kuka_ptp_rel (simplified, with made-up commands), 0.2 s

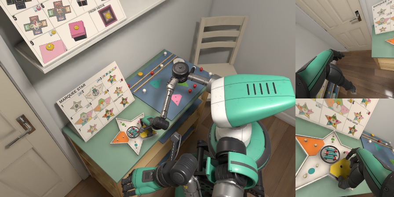R joints 102 24 -100 112 56 -103 138, 487 -43 40, 9 9 -99, 65 -76 -1, 40, tips 15 11 116, 15 86 118, 6 45 65, -10 42 57, -22 41 52. L joints 139 77 -67 107 92 -115 37, 382 371 427, 0 0 -100, -99 -16 0, 96, tips 15 12 123, 21 -106 124, 4 -106 125, -13 -107 122, -28 -104 102. Torso joints 181. Base. Camera 316 587 1158, 15 -61 -78, -97 -23 0

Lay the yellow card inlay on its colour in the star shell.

R: PTP_REL {A1 -0.91, A2 0.20, A3 -0.66, A4 0.44, A5 -1.78, A6 0.73, A7 1.54}
R: GRIP(24.7)
L: PTP_REL {A1 -0.03, A2 0.02, A3 -0.02, A4 -0.03, A5 -0.02, A6 0.04, A7 -0.05}
